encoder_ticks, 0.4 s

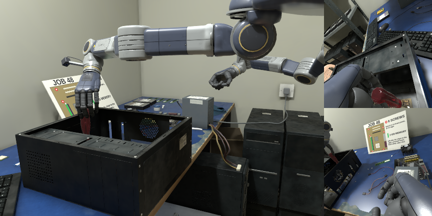R joints 26 66 -58 46 110 -84 -9, 565 -64 215, -59 58 -56, 74 67 -9, 8, tips 18 30 106, 18 64 108, 7 43 74, -10 40 66, -21 40 59. L joints 51 88 -93 37 66 -114 134, 457 578 194, -1 1 -100, 89 -45 -1, 23, tips 16 -28 125, 21 -67 126, 4 -64 125, -13 -59 121, -28 -61 109. Torso joints 666. Base. Camera -421 692 411, 88 -40 -24, -42 -91 -2
2343,2802,1394,2576,3294,1097,1943,8,18,30,106,18,64,108,7,43,74,-10,40,66,-21,40,59,2628,3055,984,2466,2795,749,3575,23,16,-28,125,21,-67,126,4,-64,125,-13,-59,121,-28,-61,109,666,0,0,2048

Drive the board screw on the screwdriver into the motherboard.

2342,2801,1394,2575,3294,1096,1942,8,18,30,107,18,64,108,7,43,75,-10,40,65,-22,40,59,2627,3050,984,2463,2793,752,3575,8,19,-53,116,20,-45,118,4,-61,124,-13,-59,121,-28,-61,109,666,0,0,2048
